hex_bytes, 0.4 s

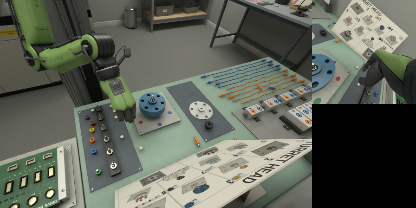R -73 402 308, 0 100 0, 55 0 -83, 12, tips 15 28 124, 15 66 125, 6 44 74, -10 40 66. Base. Camera 1365, 4 74 67, 100 -5 0

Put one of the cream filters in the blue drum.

831A6F97C7E06AF627E11800800800800800800800800800800800800800800800
